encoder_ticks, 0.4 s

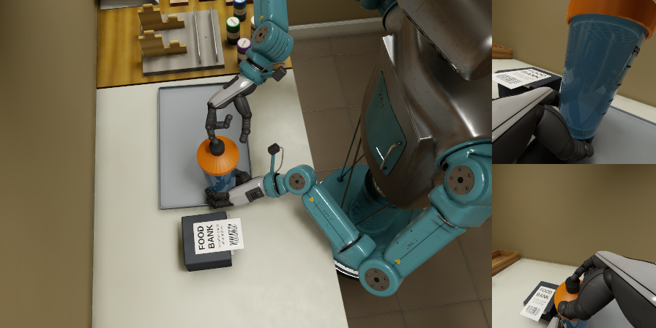R joints 104 33 -86 115 53 -56 113, 526 30 255, 5 69 -72, 100 -5 2, 28, tips 15 17 124, 17 76 125, 6 44 74. L joints 35 22 -56 108 -19 -65 125, 556 33 30, 53 -62 -57, -77 -63 -3, 66, tips 15 -7 124, 22 -87 125, 4 -89 125. Torso joints 261. Base. Camera 563 512 1119, -7 -43 -90, -99 15 0
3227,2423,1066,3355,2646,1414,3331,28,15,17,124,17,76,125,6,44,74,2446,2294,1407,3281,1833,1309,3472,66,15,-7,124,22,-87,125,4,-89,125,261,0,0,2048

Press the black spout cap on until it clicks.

3202,2419,1054,3348,2628,1422,3334,28,15,17,124,15,77,125,6,43,74,2448,2294,1409,3278,1840,1312,3472,51,19,-51,114,20,-58,121,5,-74,124,260,0,0,2048
